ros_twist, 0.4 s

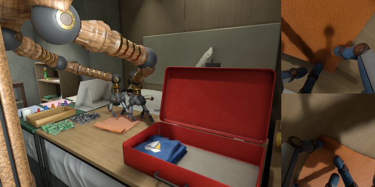R 767 65 20, 0 0 -100, -99 15 0, 44, tips 0 -32 179, 146 0 158, 0 32 179, -146 0 157. L 740 247 20, 0 0 -100, -99 15 0, 44, tips 0 32 179, 146 0 158, 0 -32 179, -146 0 158. Base. Camera -184 -768 502, 75 63 -23, 64 -77 -4

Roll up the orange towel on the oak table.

right_twist: {linear: {x: -0.004, y: 0.000, z: -0.001}, angular: {x: 0.00, y: 0.00, z: 0.00}}
right_gripper: {position: 0.032}
right_thumb: {thumb_x: 0.000, thumb_y: 0.016, thumb_z: -0.002}
right_index: {index_x: 0.000, index_y: 0.000, index_z: 0.000}
right_middle: {middle_x: -0.002, middle_y: -0.019, middle_z: -0.002}
right_ring: {ring_x: 0.000, ring_y: 0.000, ring_z: 0.000}
left_twist: {linear: {x: -0.003, y: 0.001, z: 0.000}, angular: {x: 0.00, y: 0.00, z: 0.00}}
left_gripper: {position: 0.030}
left_thumb: {thumb_x: 0.000, thumb_y: -0.023, thumb_z: 0.000}
left_index: {index_x: 0.000, index_y: 0.000, index_z: 0.000}
left_middle: {middle_x: -0.002, middle_y: 0.018, middle_z: -0.002}
left_ring: {ring_x: 0.000, ring_y: 0.000, ring_z: 0.000}
cmd_vel: {linear: {x: 0.000, y: 0.000}, angular: {z: 0.000}}
